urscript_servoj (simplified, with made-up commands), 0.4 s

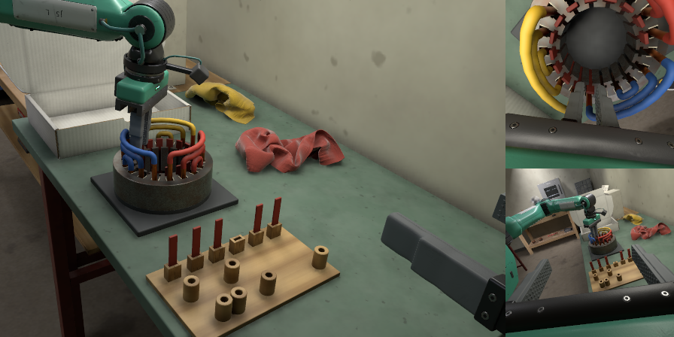R joints 26 34 15 121 -63 82 -23, 467 -246 317, 16 99 -7, 98 -16 -12, 110. L joints 96 61 -97 106 -88 92 -8, 546 358 99, -7 7 -100, -79 -61 1, 16. Torso joints 570. Camera 170 -353 496, 59 64 -48, 76 -64 9
right: servoj([0.4460, 0.6015, 0.2601, 2.1169, -1.1037, 1.4393, -0.3945])
right: rq_move(0)
left: servoj([1.6677, 1.0647, -1.6990, 1.8518, -1.5394, 1.6082, -0.1315])
left: rq_move(218)
set_torso([0.570])

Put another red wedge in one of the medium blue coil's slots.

left: servoj([1.7214, 1.0559, -1.6563, 1.8485, -1.4882, 1.6866, -0.1330])
